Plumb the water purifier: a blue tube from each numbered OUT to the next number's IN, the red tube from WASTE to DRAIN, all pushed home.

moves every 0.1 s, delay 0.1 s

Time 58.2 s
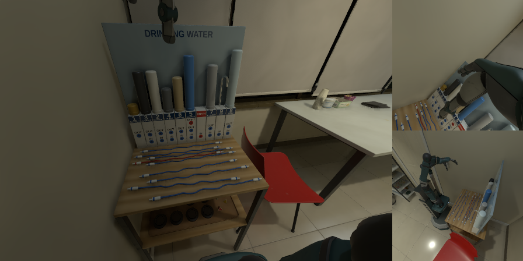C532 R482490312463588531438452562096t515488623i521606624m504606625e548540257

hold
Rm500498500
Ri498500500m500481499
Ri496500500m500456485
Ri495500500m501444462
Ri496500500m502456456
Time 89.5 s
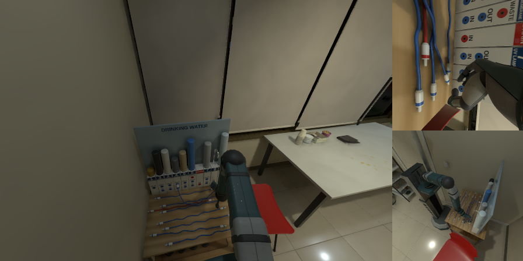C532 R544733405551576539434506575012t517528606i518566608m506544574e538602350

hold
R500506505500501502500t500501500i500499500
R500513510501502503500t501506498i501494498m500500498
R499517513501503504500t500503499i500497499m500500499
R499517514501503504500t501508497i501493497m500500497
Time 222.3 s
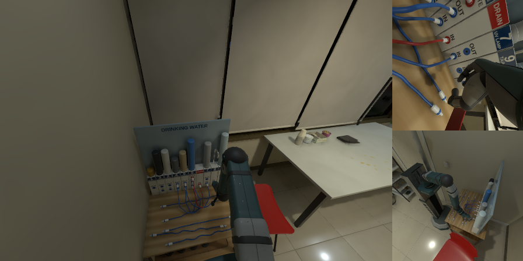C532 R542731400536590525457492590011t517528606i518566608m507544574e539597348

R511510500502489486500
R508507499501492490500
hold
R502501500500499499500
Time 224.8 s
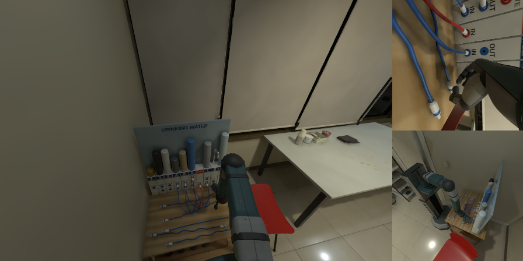C532 R545739406547581536442497582003t518534607i518560608m506543574e539608351

R502499498502501501500
Ri500500499
R500500500
hold
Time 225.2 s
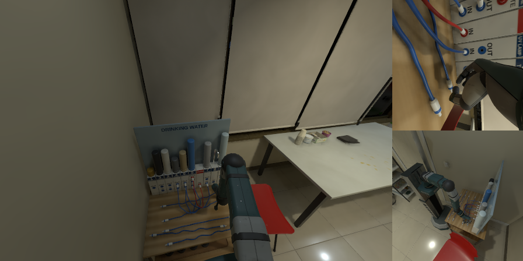C532 R545738405546581537444494582002t518534607i518560608m506543574e539608351

Rt500494500i499506500
hold
hold
hold
R500501500
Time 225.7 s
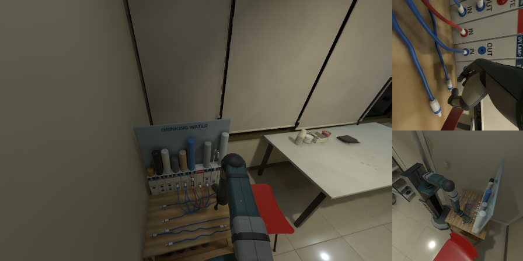C532 R545738405546581537444494582011t518528607i518565608m506543574e539608351

R499506501
R498511503
R498512503
R499511501
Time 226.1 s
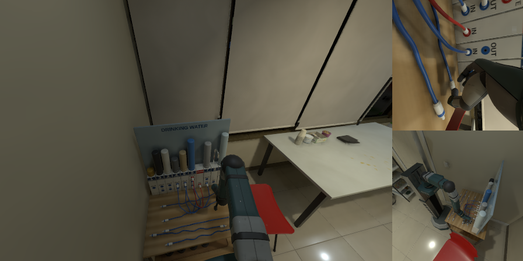C532 R545742406546581537443494582011t518528607i517566608m506543574e539611352

R499508501500500500500
R499506500
R500503500
Rt501500500
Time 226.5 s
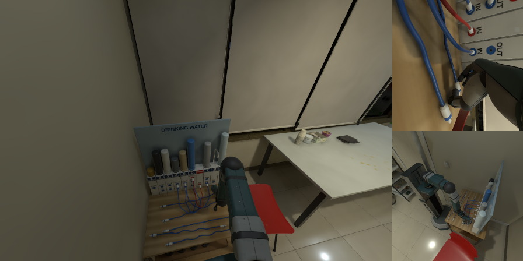C532 R544744406546581537443494582011t516528606i518566608m506543574e539614352

hold
hold
Rt501504501i500495500
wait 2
Ri501495500
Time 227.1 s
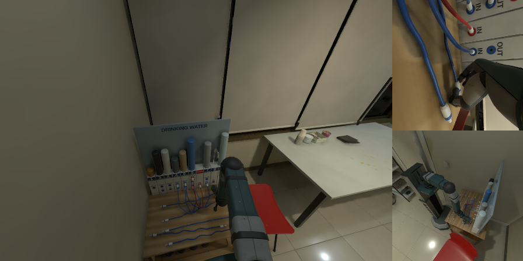C532 R544744406546581537443494582006t516531606i518562608m506543574e539614352

Rt502502500i501495500
Rt501498500
Rt501497500i500495500
Rt501502499i500497499
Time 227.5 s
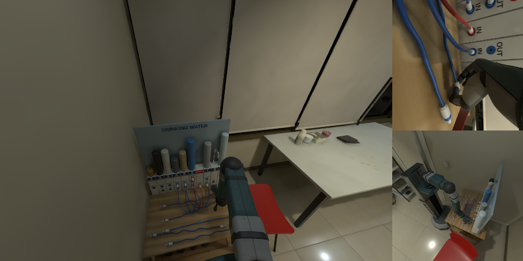C532 R544744406546581537443494582004t517532606i519559608m506543574e539614352

Rt502510496i502491495m500500497
Rt502517492i503486491
R500500499t503517491i503485490m500500497
R500496500t503518491i503484490m500500497
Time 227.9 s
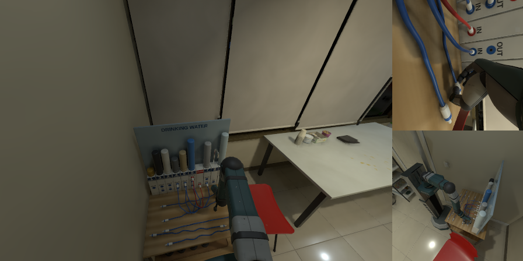C532 R544744406546581537443494582002t517533606i519557607m506543572e539614352

R500488500499499499500i503484490m500500497
R500480500498497497500t502513494i502487493m500500497
R499478500495493493500t501509496i502491495m500500497
R497479501491488487500t501507497i501492496m500500497
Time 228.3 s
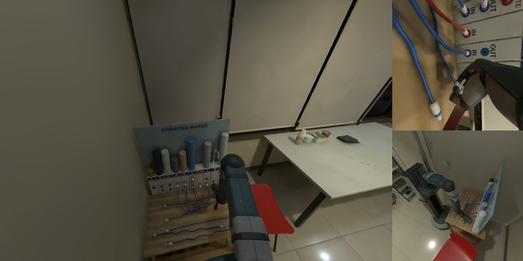C532 R544739406547580537441498580000t518535606i519556608m506544568e539609351

R496480502488482483500m500500497
R495481502485477480500m500500497
R494483502484474479500t501509495i502491495
R493486503484473480500t501511494i502489493m500501498
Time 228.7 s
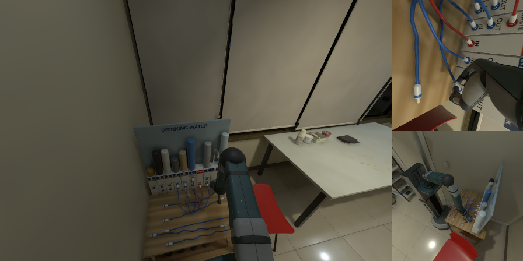C532 R543730407557573538424530558001t518534606i518557608m506544565e536597349

R493491503484472482500t502513493i503487492
R493495502484471483500t502515492i503486491
R493503502486472485500t502517490i504484489
R496514501487475488500
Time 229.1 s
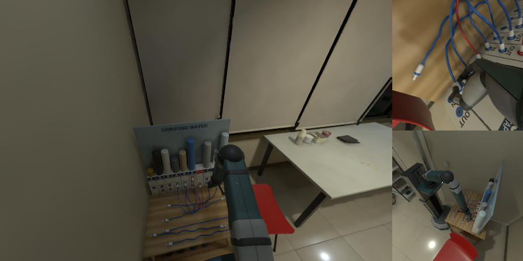C532 R540726408558567547420559513001t518534606i519556608m506545563e534592347

R498521502489479491500
R498522505491483493500t501514492i503487492m500501499
R498517506494488496500t501510495i502491495m500501498
R498509508497494498500t500507496i501492496m500501499
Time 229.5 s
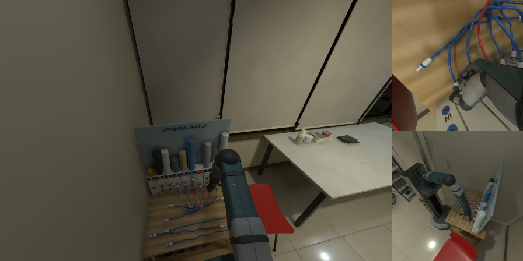C532 R538735410551568553429568481001t518534606i518557608m506545563e532600349

R499503507t501509496i502491496
hold
hold
hold
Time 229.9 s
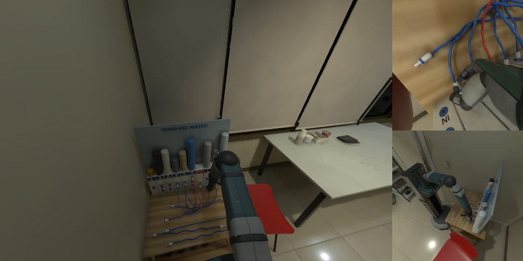C532 R538736412550568553431569478002t518534606i519556608m506546562e532603350

hold
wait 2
R499499502
R499499503501501500500
R499500504502502501500
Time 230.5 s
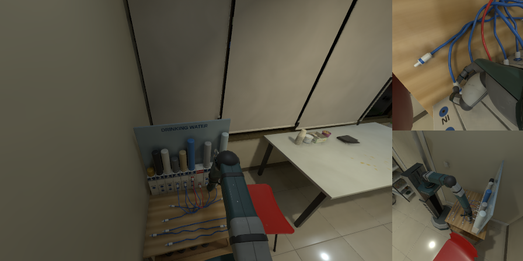C532 R538736412550568553431569478002t518534606i520556608m506546562e532603350

R498500504502503501500
R498500504501503501500
R499500504501502501500
R499500504t501511495i501489494m500499501
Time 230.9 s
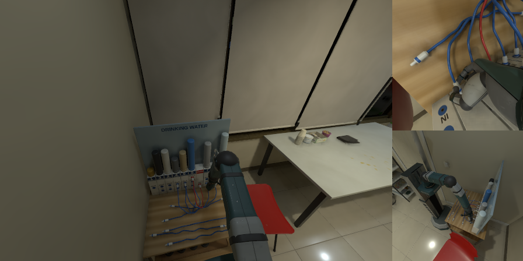C532 R537736414551568553429568482002t518534606i520556608m506546562e532604350

R500500504t501513493i501487492
R500500504t502515492i502486491
R500499505t502517491i502484490
R500500504t503519489i502483488
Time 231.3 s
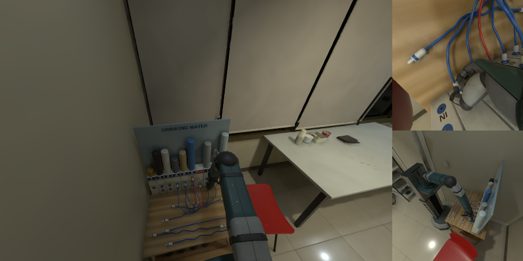C532 R537736415551567553429568483001t517534606i521556608m506545563e531604350

Ri503482488
R500499505
hold
hold
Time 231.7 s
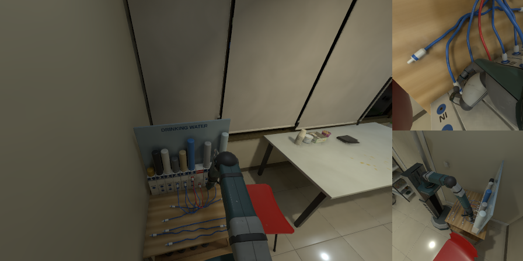C532 R537736416551568553429568482001t518534606i519556609m506545563e531605351

hold
hold
hold
hold
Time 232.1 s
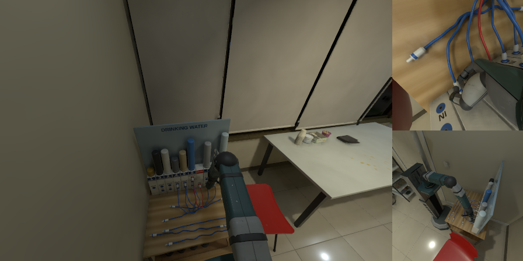C532 R536736416551567553429568482001t518534606i519556609m506545563e531605351

hold
R501500502501499500500
R501500502501498499500
R501499504
R500499506
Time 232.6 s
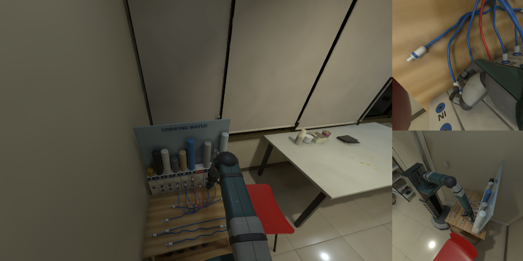C532 R537736416551567555430569481001t518534606i519556609m506545563e531605351

R500498508501500500500
R500498509
hold
hold
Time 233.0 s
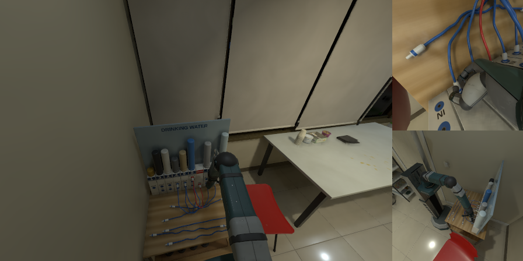C532 R536736418550567555430569481001t519534606i519556609m506545563e531605351

R501499504
R501500502
hold
R501500502
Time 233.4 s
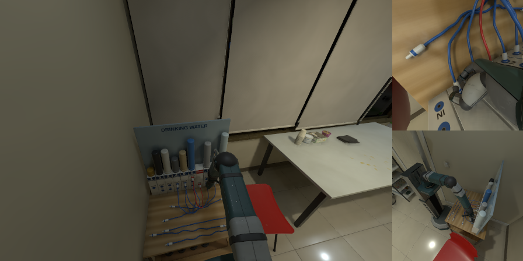C532 R536736417550567555430569481001t519534606i519556609m506545562e531605351

hold
hold
R501500502500500500500t501518490i503484489m500500501
R501500501t500510495i501493494m500498503
Rt499500499i499503498m500499507
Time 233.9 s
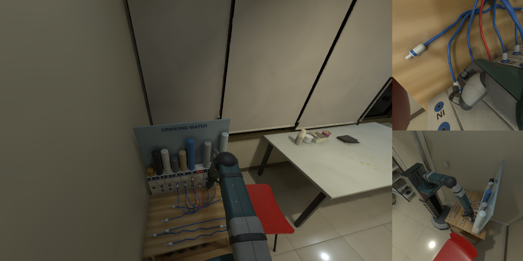C532 R536736417550567555430569481001t519534606i519556609m506544562e531605351

Rt499496501i499507499m500500511
R501500501i499507500m500501511
Rt499496500i499506500m500503508
R501501499501501500500m500503507
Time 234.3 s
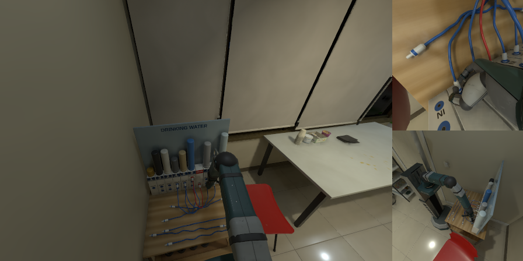C532 R535736417550567555430569481004t518532607i518561607m506541570e530605351

R502502496t500500499m500504507
R504503491502502500500i500502501m500504507
R504504487503502500500m499505507
R505504487503501500500m499506506
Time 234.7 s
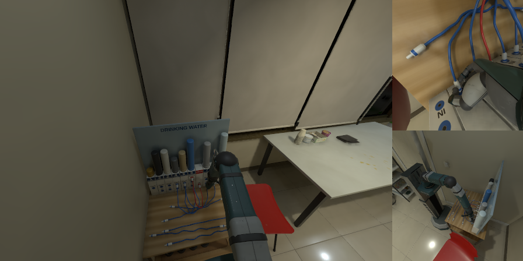C532 R535736417550566556430569482007t517530606i518564607m507540572e530604350

R506503491
R507502495m500505504
Rm500504502
R506501496500500500500i499500500
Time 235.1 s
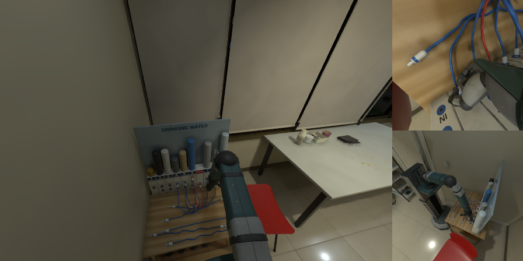C532 R537736413551564558429569486009t518531606i518565608m506544577e531603350

Rm499503501
hold
R503502497i500499500
R504503498m499500500
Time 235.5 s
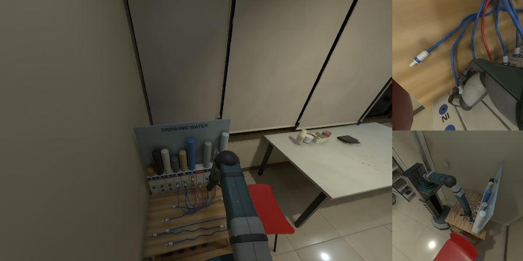C532 R538736413551564557429569487010t518531606i517565608m506547578e532603350

R505503498500500499500m500499499
hold
R503502499i500499499
Rm500499499
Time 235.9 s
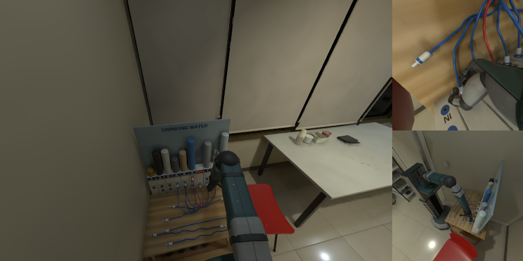C532 R539737413551564557429569487009t518531606i518564608m506546577e532603350

hold
Rm500498499
R500499500m500498498
R499497500500499500500
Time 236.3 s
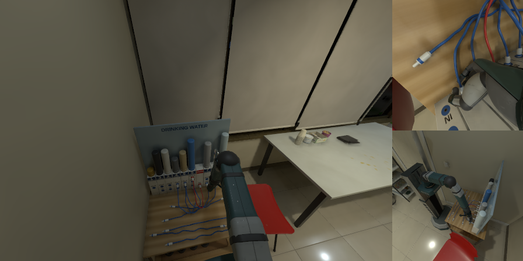C532 R539737413551564557429569487008t518531606i518563607m506545576e532604350

Ri500500501m500498498
R499499500m500499499
hold
hold
Rt500505500i500494500
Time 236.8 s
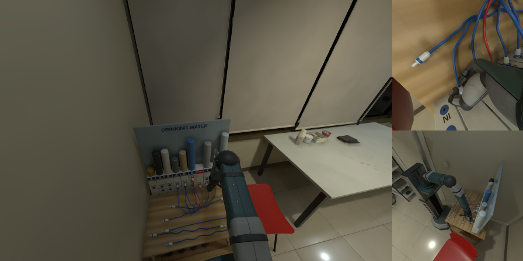C532 R538736413551564558429569486007t518531606i518563608m506543574e532603350

hold
hold
Ri501494499m500501501
Rt500501500i501494499
